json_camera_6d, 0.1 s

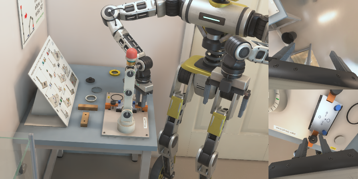R 30 63 1610, -7 86 51, -57 -46 68, 35. L 290 55 1089, -8 86 51, 83 34 -44, 110. Base. Camera 936, 8 -86 -51
{"right": {"position": [0.030, 0.063, 1.610], "rotation": [-0.817, 0.241, -0.523, -0.572, -0.456, 0.682], "gripper": 0.035}, "left": {"position": [0.290, 0.055, 1.089], "rotation": [0.548, -0.394, 0.738, 0.833, 0.337, -0.439], "gripper": 0.110}, "base": [0.000, 0.000, 0.000]}

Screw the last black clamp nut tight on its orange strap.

{"right": {"position": [0.030, 0.063, 1.610], "rotation": [-0.817, 0.241, -0.523, -0.572, -0.456, 0.682], "gripper": 0.012}, "left": {"position": [0.290, 0.055, 1.089], "rotation": [0.548, -0.394, 0.738, 0.833, 0.337, -0.439], "gripper": 0.110}, "base": [0.000, 0.000, 0.000]}
